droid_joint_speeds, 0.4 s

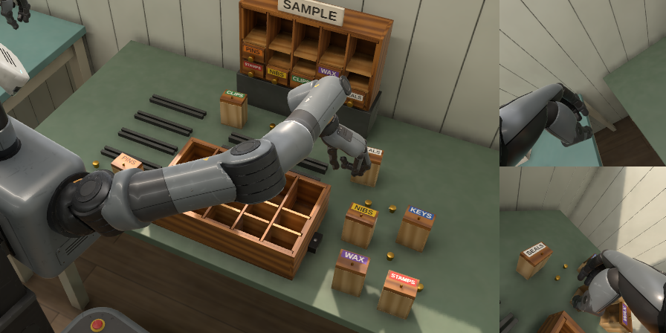R joints 108 83 -118 81 -102 74 -90, 595 -467 167, -1 -1 -100, 33 -94 1, 29, tips 17 24 123, 26 70 124, 6 70 124, -13 40 66. L joints 132 130 -123 116 80 -66 27, 480 537 265, 0 0 -100, -97 -26 0, 20, tips 17 -29 124, 25 -65 125, 6 -65 124, -13 -40 66. Torso joints 613. Base. Camera -298 -806 1164, 56 39 -73, 57 -82 0

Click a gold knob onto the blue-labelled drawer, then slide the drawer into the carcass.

[-0.57, -0.33, 0.05, -0.67, 0.14, -0.58, -0.28, 0.70, 0.000, 0.000, 0.000, 0.000, 0.000, 0.000, 0.000, 0.000, 0.000, 0.000, 0.000, 0.000, 0.00, 0.00, 0.00, 0.00, 0.00, 0.00, 0.00, 0.79, 0.000, 0.000, 0.000, 0.000, 0.000, 0.000, 0.000, 0.000, 0.000, 0.000, 0.000, 0.000, 0.000, 0.000, 0.000, 0.000]
